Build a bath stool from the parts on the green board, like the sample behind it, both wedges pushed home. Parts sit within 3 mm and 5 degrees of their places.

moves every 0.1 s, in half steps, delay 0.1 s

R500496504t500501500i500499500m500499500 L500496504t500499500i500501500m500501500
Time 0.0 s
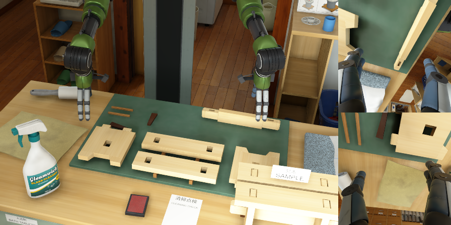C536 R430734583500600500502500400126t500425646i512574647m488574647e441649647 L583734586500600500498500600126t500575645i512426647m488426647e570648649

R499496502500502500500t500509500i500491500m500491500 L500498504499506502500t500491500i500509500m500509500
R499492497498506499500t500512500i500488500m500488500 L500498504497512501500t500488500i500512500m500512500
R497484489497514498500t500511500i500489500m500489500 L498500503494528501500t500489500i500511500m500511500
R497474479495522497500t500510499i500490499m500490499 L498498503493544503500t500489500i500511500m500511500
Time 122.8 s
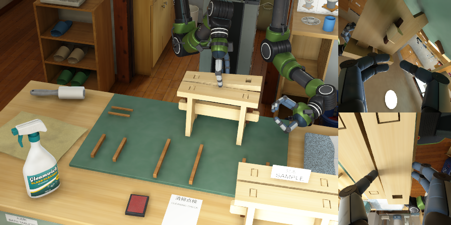C536 R551715601515598492525504597079t500451645i512548647m488547647e521721679 L596738577403486482506561421019t500519629i512482630m488482630e615726681

hold
Rt500501500
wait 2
R499492502
R499484502
R492474502500502496500
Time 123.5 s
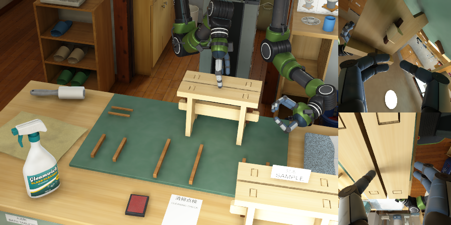C536 R551714601515598492525504597084t500449646i512550647m488550647e521721678 L596738577403486482506561421019t500519629i512482630m488482630e615726681

R480468502500504488500t500504500i500497500m500497500 L496498502500502500500
R461464502498508477500t500512500i500489500m500489500 L496498502500506500500
R443462500498512466500t500512500m500489500 L493498503500508500500
R422470503498516454500t500512500i500489500m500489500 L491498504500510500500
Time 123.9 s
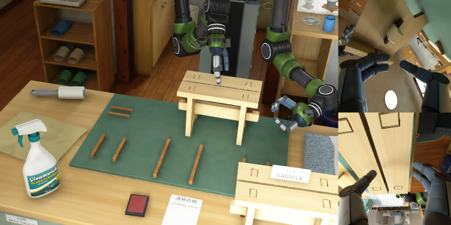C536 R547709601523597491528502596071t500456646i512544647m488544647e519720676 L595738577402486484504561421019t500519629i512482630m488482630e616726679

R406476507498518447500t500512500i500488500m500488500 L488498504500512500500
R394484514498518442500t500512500i500488500m500488500 L486498503500516500500
R390490518501518442500t500512500i500488500m500488500 L486498503498518499500
R387500521505516439500t500512500i500487500m500487500 L485498505498518499500
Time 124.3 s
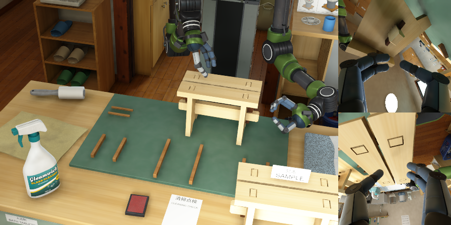C536 R532705601550585487537492592043t500470646i512531647m488531647e508723681 L593738578401486491498561421019t500519629i512482630m488482630e617726676

R390510521505514439500t500503499i500497499m500497499 L486500503500518500500
R398522519506512438500t500512496i500490497m500490497 L485500505500518500500
R409532516506510438500t500502500i500497500m500498500 L485500505500520500500
R423544510506508438500t500511497i500491498m500491498 L485498505500520500500
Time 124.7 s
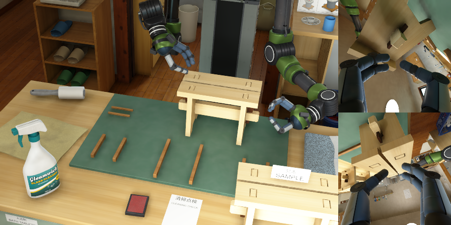C536 R515707604576563484539475589022t500481644i512521646m488520645e501724690 L591738578401486502490561421019t500519629i512482630m488482630e619726671

R436554505506506438500t500498502i500500501m500500501 L486498503500520500500
R453566499506506438500t500504499i500496499m500496499 L487498501500518500500
R468574494507508436500t500511496i500491497m500491497 L486500503500516500500
R485582490509508437500t500497501i500500501m500501501 L486498503500516500500
